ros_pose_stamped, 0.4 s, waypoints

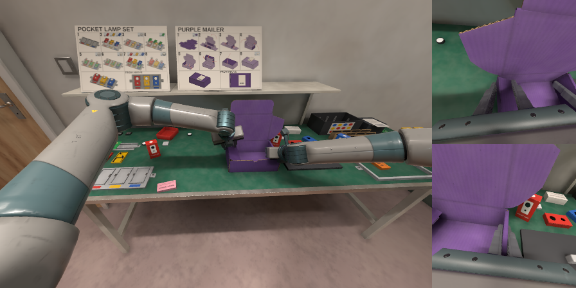R 791 -144 25, 79 19 -58, 23 -97 0, 10. L 743 63 65, 61 -4 -79, 23 -95 23, 43. Base. Camera 140 17 493, 81 16 -57, 19 -98 0
right_pose: {position: {x: 0.7915, y: -0.1439, z: 0.0246}, orientation: {x: -0.883, y: -0.103, z: -0.454, w: 0.052}}
right_gripper: {position: 0.0095}
left_pose: {position: {x: 0.7433, y: 0.0629, z: 0.0653}, orientation: {x: 0.935, y: 0.149, z: 0.315, w: 0.071}}
left_gripper: {position: 0.0427}
base: {forward: 0.0000, left: 0.0000, turn_left: 0.000}

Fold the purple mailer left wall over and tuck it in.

right_pose: {position: {x: 0.7911, y: -0.1439, z: 0.0146}, orientation: {x: -0.870, y: -0.102, z: -0.479, w: 0.059}}
right_gripper: {position: 0.0078}
left_pose: {position: {x: 0.7461, y: 0.0697, z: 0.0464}, orientation: {x: 0.893, y: 0.124, z: 0.432, w: -0.026}}
left_gripper: {position: 0.0306}
base: {forward: 0.0001, left: 0.0001, turn_left: 0.001}
